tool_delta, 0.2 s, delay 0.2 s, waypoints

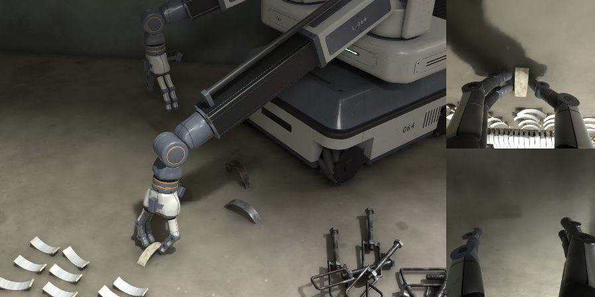R -217 758 1421, 0 100 0, 55 0 -84, 126, tips 0 -75 146, 12 74 147, -12 74 147. L -186 871 891, -20 95 -23, 83 4 -56, 25, tips 0 21 145, 12 -22 147, -12 -21 146. Camera 891, -2 56 83, 100 3 0

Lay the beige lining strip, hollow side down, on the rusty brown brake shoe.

R500500500 L500501500501500500496t500498500i500502500m500502500
